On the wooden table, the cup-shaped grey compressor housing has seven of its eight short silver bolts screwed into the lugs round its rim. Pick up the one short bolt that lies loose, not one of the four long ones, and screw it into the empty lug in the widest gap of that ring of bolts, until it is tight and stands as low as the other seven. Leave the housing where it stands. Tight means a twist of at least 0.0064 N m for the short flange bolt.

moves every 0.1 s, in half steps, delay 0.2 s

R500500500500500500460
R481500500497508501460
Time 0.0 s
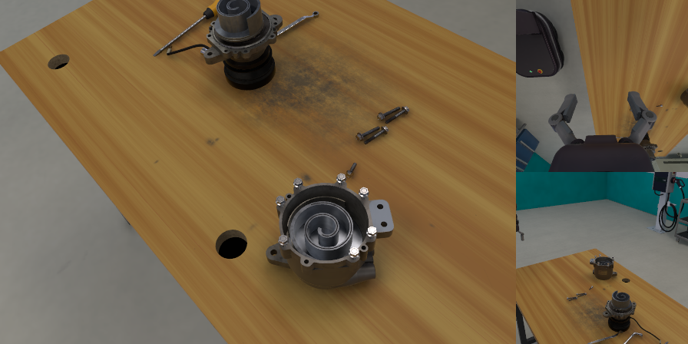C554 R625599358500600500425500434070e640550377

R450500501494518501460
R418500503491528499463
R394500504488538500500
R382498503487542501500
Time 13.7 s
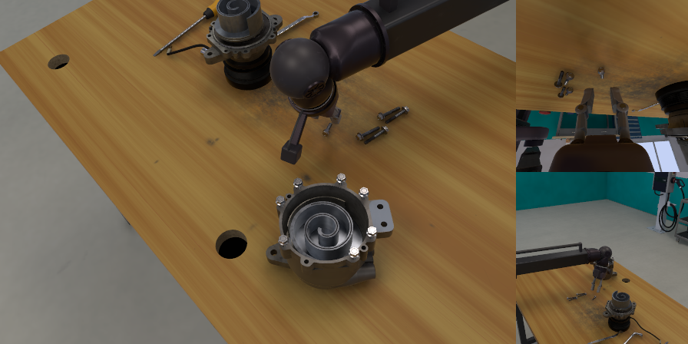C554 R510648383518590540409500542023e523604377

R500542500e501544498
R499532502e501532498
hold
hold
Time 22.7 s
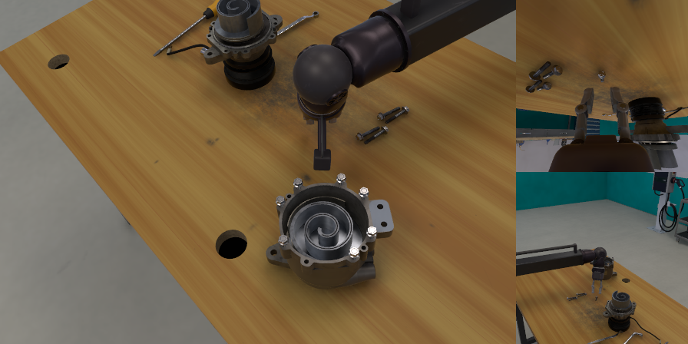C554 R509649384501590544400500502024e530605376

R500510500e501510498
R500526500e501526498
R500538500e500538500
R500538500e500538500
R500526500e500526500
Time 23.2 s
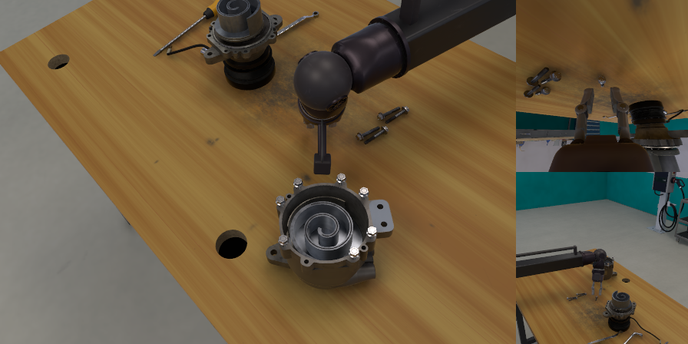C554 R509654384501590544400500502024e530610376

hold
hold
hold
hold
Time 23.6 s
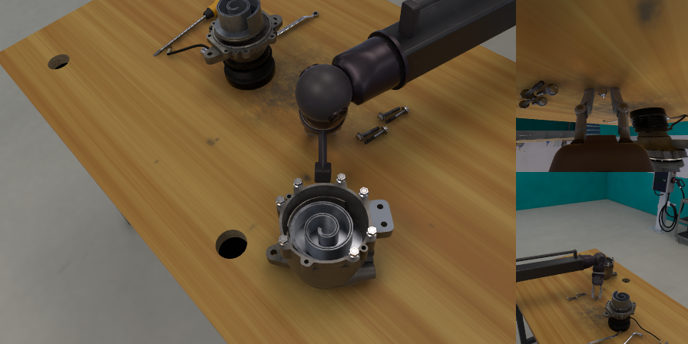C554 R509657384500590544400500502024e530613376

R497502501500500500490
R497502501500500500490
R499504502500500500490
R497504501500500500479
hold
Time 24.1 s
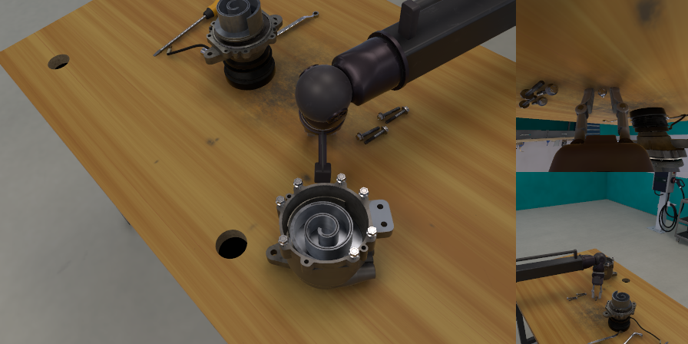C554 R509656384501590544400500502017e530613376

hold
hold
hold
R497502501
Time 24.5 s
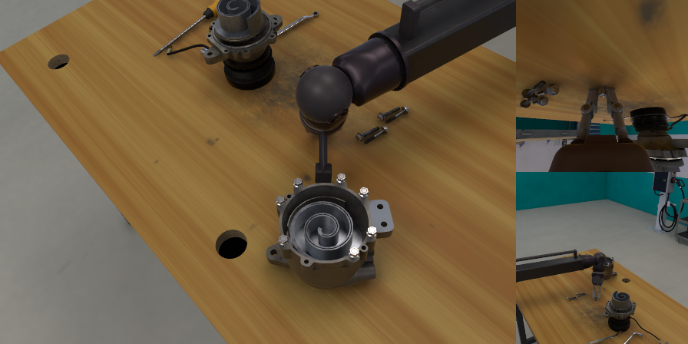C554 R509657384501589545400500502011e530613376

R497490501e500486504
R497474501e500470504
R499454502e500460500
R500444500e499456497
R500444500e500456496
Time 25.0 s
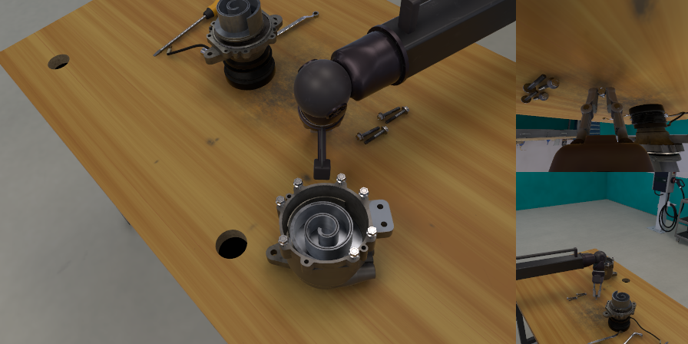C554 R509651384501589545400500502011e529608376

R500444500e501456498
R500446500e500456500
R500452500e501456503
R500464500e502460508
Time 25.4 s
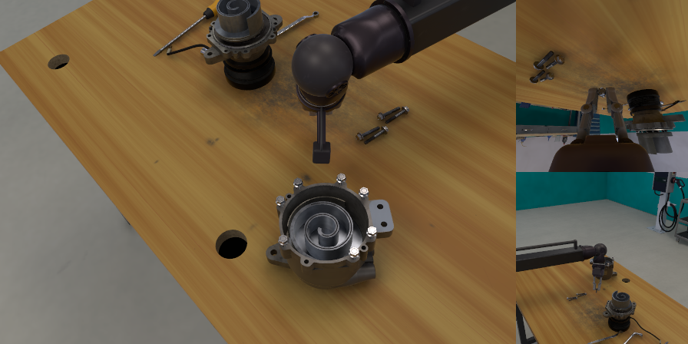C554 R508641384501589546400500502011e529598375

R500482500e501480506
Re501496503
R500502500
hold
